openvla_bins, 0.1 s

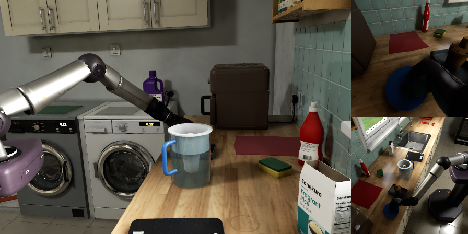R 77 78 1372, 45 61 65, 75 13 -65, 10, tips 15 28 124, 18 62 126, 6 43 71, -10 40 63, -21 39 57. Base. Camera 438, -4 -97 -24

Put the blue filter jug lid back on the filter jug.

128 120 125 128 128 128 0 128 128 128 128 128 128 128 128 128 128 128 128 128 128 128 128 128 128
